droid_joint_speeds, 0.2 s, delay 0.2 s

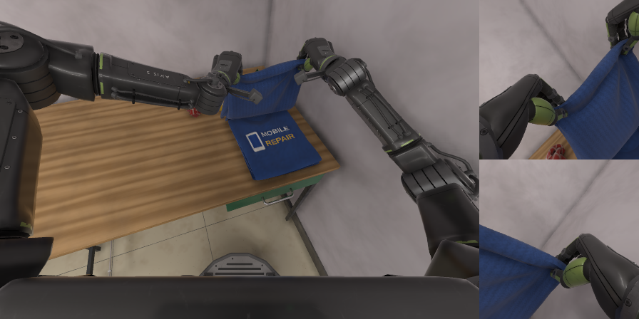R joints 56 37 -45 88 18 -38 40, 716 -210 1062, 68 12 -72, 71 13 69, 4, tips 16 34 125, 21 54 127, 4 53 127, -12 48 122, -28 49 109. L joints 105 20 -120 97 7 -56 114, 653 0 1054, 66 -15 -73, -71 17 -68, 2, tips 15 -36 126, 21 -53 127, 1 -52 126, -13 -48 122, -28 -49 109. Torso joints 425. Base. Head 0 55. Camera 103 -7 1383, 57 0 -82, 0 -100 -1

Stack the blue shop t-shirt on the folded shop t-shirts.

[-0.37, 0.09, 0.17, 0.24, -0.29, 0.11, 0.15, 1.00, 0.000, 0.000, 0.000, 0.000, 0.000, 0.000, 0.000, 0.000, 0.000, 0.000, 0.000, 0.000, 0.000, 0.000, 0.000, -0.19, -0.04, -0.01, 0.16, -0.26, -0.32, 0.08, 1.00, 0.000, 0.000, 0.000, 0.000, 0.000, 0.000, 0.000, 0.000, 0.000, 0.000, 0.000, 0.000, 0.000, 0.000, 0.000, 0.000, 0.000, 0.000, 0.00, 0.00, 0.00]
